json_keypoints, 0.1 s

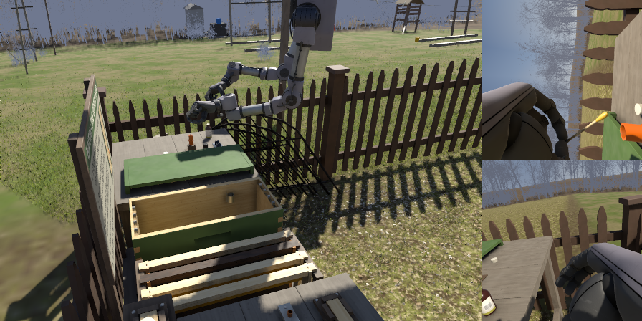R 538 -42 127, -13 70 -70, 96 26 8, 48, tips 15 15 124, 23 79 125, 5 78 125, -11 40 66, -27 37 60. L 533 387 163, 25 83 -49, -91 2 -42, 0, tips 16 -38 108, 21 -52 109, 5 -45 64, -12 -42 57, -28 -39 52. Base. Camera -16 1865 783, 18 -87 -47, -98 -20 -1
{"right": {"points": [553.9, -126.1, 211.5, 505.0, -51.3, 124.4, 570.6, -33.5, 129.6], "thumb": [15.2, 15.3, 124.0], "index": [23.4, 78.9, 125.0], "middle": [5.0, 78.1, 125.0], "ring": [-11.3, 40.2, 66.2], "little": [-27.0, 37.5, 59.5]}, "left": {"points": [503.1, 286.5, 222.6, 523.5, 386.9, 159.3, 541.7, 386.5, 167.6], "thumb": [15.6, -38.1, 108.5], "index": [21.3, -52.1, 109.3], "middle": [5.0, -44.8, 64.1], "ring": [-11.7, -42.3, 57.1], "little": [-27.6, -39.5, 51.9]}, "base": [0.0, 0.0, 0.000]}

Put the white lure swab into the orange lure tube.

{"right": {"points": [554.3, -126.4, 211.8, 505.4, -51.6, 124.8, 570.9, -33.7, 130.0], "thumb": [15.3, 14.7, 124.1], "index": [23.5, 78.7, 124.8], "middle": [5.0, 78.5, 124.9], "ring": [-11.4, 40.3, 66.1], "little": [-27.3, 37.4, 59.8]}, "left": {"points": [510.2, 289.9, 215.2, 537.7, 394.5, 162.1, 556.1, 391.4, 169.4], "thumb": [16.6, -42.8, 105.9], "index": [21.3, -49.1, 108.3], "middle": [5.0, -44.3, 64.4], "ring": [-11.6, -42.4, 57.0], "little": [-27.2, -39.1, 52.3]}, "base": [0.0, -0.1, 0.000]}
